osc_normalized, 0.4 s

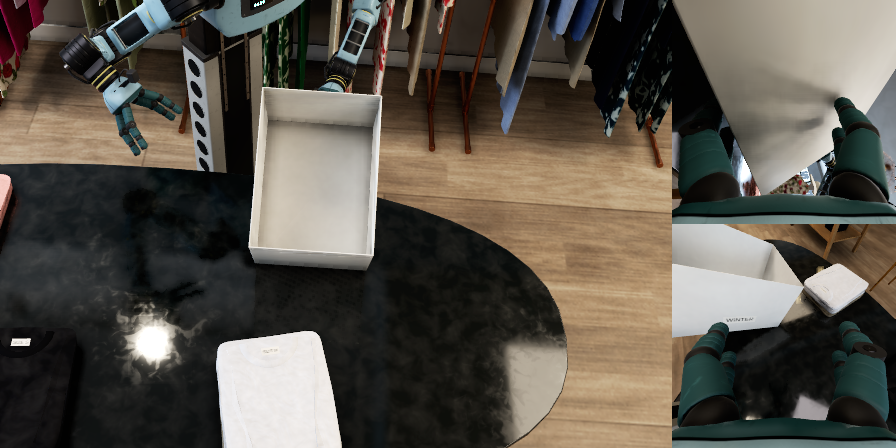R 273 -465 1125, 77 25 -59, 35 -93 6, 112, tips 19 -66 131, 19 66 131, -19 66 131, -19 -66 131. L 371 -56 963, 54 -84 8, -6 6 100, 112, tips 19 61 133, 19 -69 130, -19 -66 131, -19 66 131. Camera 1410 -1075 2424, -42 45 -79, 68 73 6

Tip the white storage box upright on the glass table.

[0.004, 0.001, -0.001, 0.000, 0.000, 0.000, -1.00, 0.000, 0.000, 0.000, 0.000, 0.000, 0.000, 0.000, 0.000, 0.000, 0.000, 0.000, 0.000, -0.069, 0.073, -0.390, -0.139, -0.134, 0.004, -1.00, -0.003, 0.039, -0.013, 0.000, 0.011, 0.007, 0.000, 0.000, 0.000, 0.000, 0.000, 0.000]
